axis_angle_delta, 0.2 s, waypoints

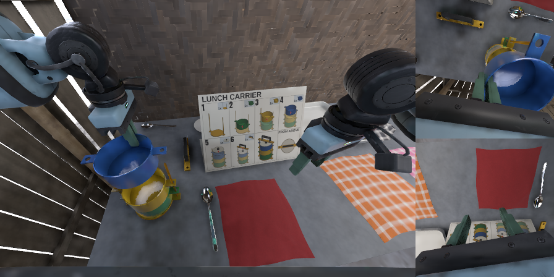R 389 -244 1014, 1 0 -100, -34 94 0, 61. L 454 198 1035, 1 -1 -100, -99 -12 -1, 5. Base. Head 0 46. Camera 197 0 1305, 70 0 -72, 0 -100 0

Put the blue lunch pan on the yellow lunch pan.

right position: 0.0 0.0 0.0
left position: -0.9 -0.2 -1.5; rotation: 0.03 0.38 -0.93 0.9; gripper: 0.0
base: 0.0 0.0 0.0
